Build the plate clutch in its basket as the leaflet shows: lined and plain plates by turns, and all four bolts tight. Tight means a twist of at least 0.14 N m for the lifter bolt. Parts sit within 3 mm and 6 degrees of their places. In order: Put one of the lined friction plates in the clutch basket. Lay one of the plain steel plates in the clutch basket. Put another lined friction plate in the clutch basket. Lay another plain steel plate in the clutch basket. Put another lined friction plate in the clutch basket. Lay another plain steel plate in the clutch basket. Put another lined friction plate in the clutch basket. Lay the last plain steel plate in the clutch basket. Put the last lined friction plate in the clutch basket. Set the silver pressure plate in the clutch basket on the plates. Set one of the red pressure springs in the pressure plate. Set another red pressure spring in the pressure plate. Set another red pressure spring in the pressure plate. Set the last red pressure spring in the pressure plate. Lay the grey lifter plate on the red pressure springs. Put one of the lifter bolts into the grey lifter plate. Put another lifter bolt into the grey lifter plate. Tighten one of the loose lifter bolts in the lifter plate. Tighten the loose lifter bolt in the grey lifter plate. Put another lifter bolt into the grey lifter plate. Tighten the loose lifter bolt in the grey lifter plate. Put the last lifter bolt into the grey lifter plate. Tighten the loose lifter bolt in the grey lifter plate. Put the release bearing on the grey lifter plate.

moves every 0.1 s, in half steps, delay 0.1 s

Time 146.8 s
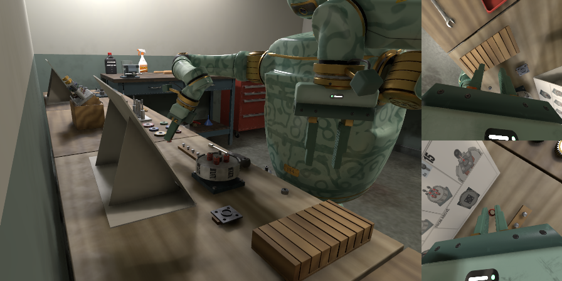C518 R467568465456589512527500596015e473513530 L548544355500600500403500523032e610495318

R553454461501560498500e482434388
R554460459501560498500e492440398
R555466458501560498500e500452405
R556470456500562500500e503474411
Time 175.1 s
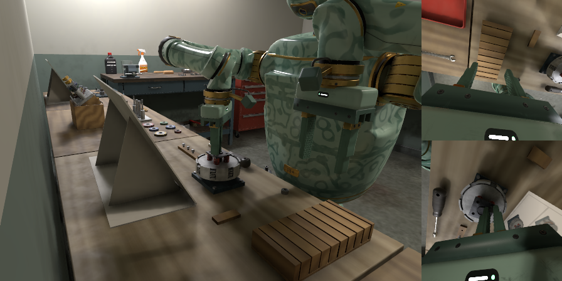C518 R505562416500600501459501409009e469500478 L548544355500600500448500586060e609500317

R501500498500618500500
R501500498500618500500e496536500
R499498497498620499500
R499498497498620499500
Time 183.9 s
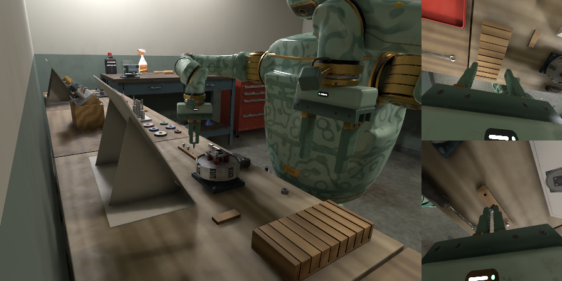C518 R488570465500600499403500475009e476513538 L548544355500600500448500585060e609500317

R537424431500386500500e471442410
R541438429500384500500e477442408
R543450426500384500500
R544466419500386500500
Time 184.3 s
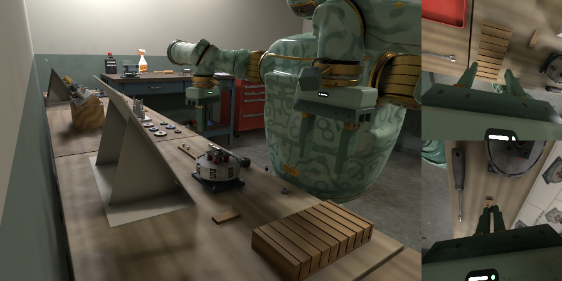C518 R496556450499600500454500411009e469501519 L548544355500600500448500586060e609500317

R546482416498384499500
R548498412498384499500
R546510416498392499500
R532520445498432499500
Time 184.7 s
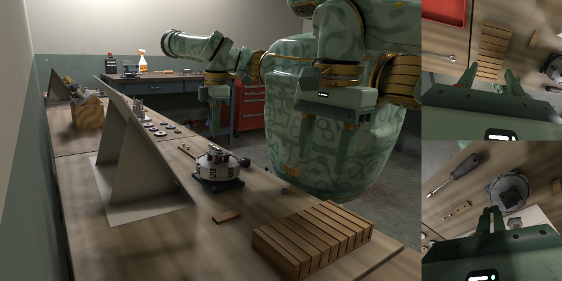C518 R505553432500600501535501406009e468494496 L548544355500600500448500585060e609500317

R512524479497474501500
R503516499
R501506503498500499500
hold
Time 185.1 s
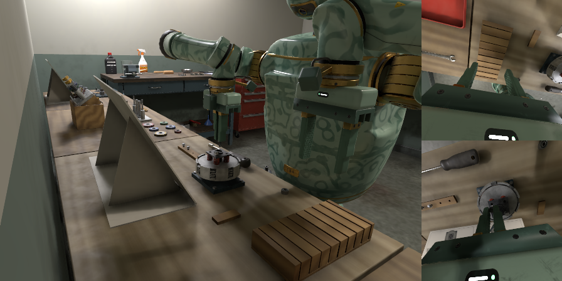C518 R507557427500600500553500415009e468495487 L548544355500600500448500586060e609500317

hold
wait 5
R502502501
R502504501
R502506501
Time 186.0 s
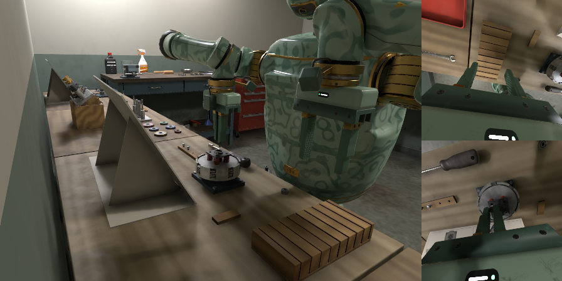C518 R507557427500600500553500415009e468495488 L548544355500600500448500585060e609500317

R502508501
R502508501
R500506500
R500504500
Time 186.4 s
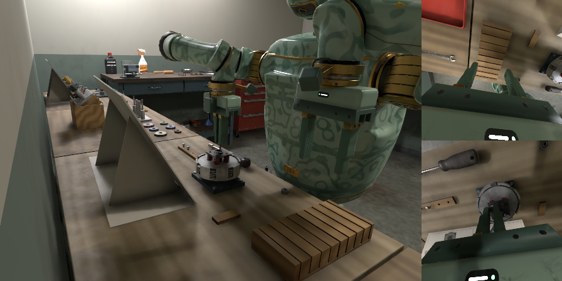C518 R508559427500600500553500415009e468496487 L548544355500600500448500585060e609500317

hold
R501502503
hold
hold
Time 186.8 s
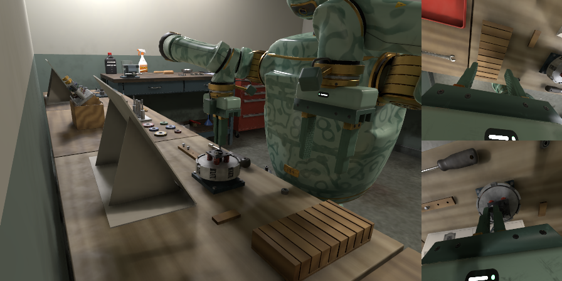C518 R507559427500600500553500415009e468497487 L548544355500600500448500585060e609500317

R500502500
R500504500
R502504501
R502502501
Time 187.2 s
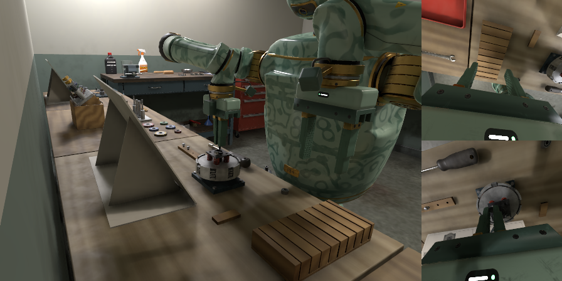C518 R507560427500600500553500415009e468497487 L548544355500600500448500585060e609500317

R502504501
hold
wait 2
R500502500
R500504500
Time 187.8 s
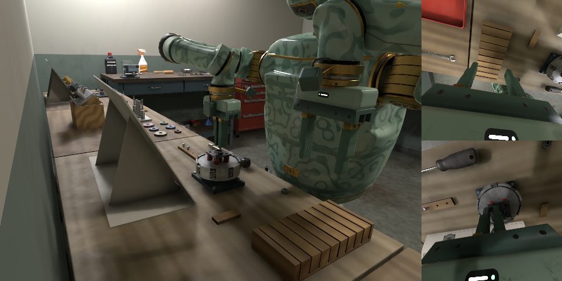C518 R508561427500600500553500415009e468497487 L548544355500600500448500585060e609500317

R500506500
R499508502
R501508503
R500512504
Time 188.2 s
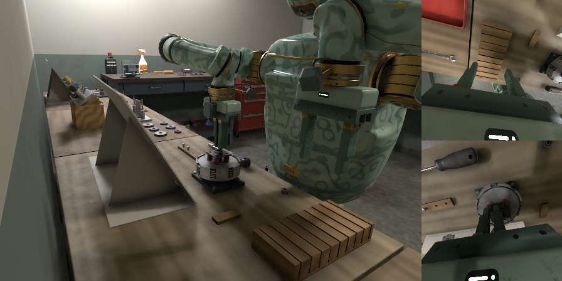C518 R508562427500600500553500415009e468498487 L548544355500600500448500585060e609500317

R499500502
hold
hold
hold
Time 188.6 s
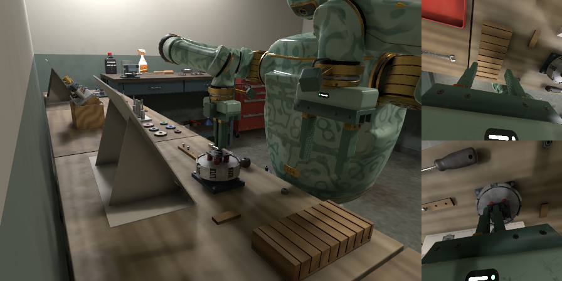C518 R508562427500600500553500415009e468498487 L548544355500600500448500585060e609500317

hold
hold
R500500504500506500500
R500500504502516501500
R500500504502540501500
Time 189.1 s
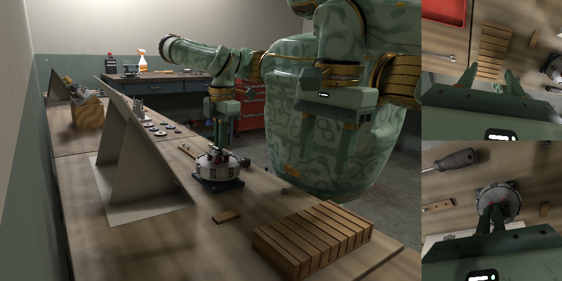C518 R508562427500600499551499414009e468498487 L548544355500600500448500585060e609500317

R498500503501566498500
R498500503501590498500
R498500503503608499500
R498500503503618499500
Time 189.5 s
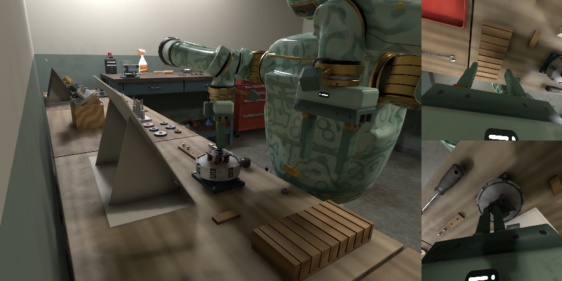C518 R508562427500600500502500400009e467501487 L548544355500600500448500585060e609500317

R498500503501618498500
R498500503501620498500
R498500503503620499500
R498500503503618499500
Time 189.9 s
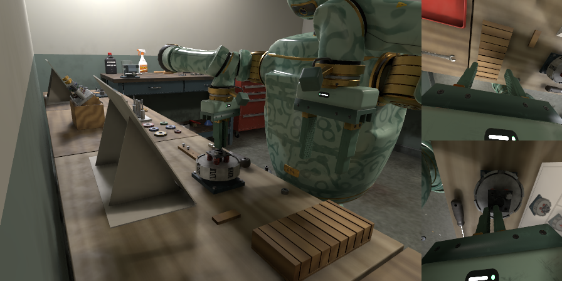C518 R508562427500600500426500433009e467506487 L548544355500600500448500585060e609500317

R498500503502618501500e499536497
R498500503502618501500
R498500503501618498500
R498500503501618498500
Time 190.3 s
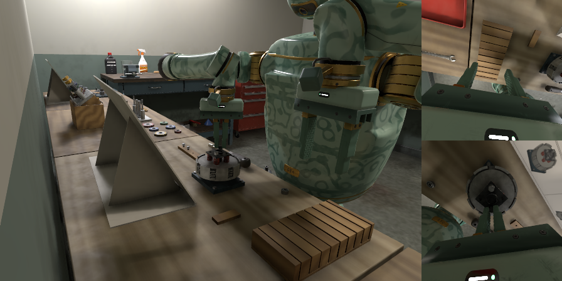C518 R508562427500600500401500511009e466513486 L548544355500600500448500585060e609500317

R498500503501618498500
R498500503503620499500
R495500504503618499500
R495500504503618499500
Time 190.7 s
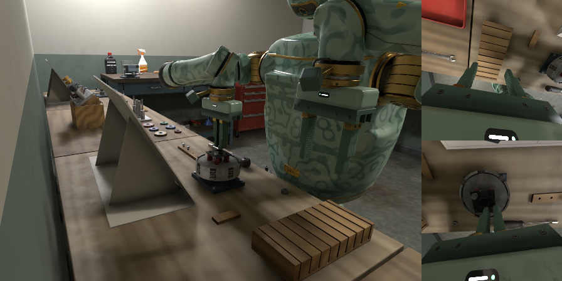C518 R508562427500600500443500582009e467519486 L548544355500600500448500585060e609500317

R495500504503620499500
R495500504501620498500e505524499
R495500504501618498500e502510501
R495500504503620499500e500498500
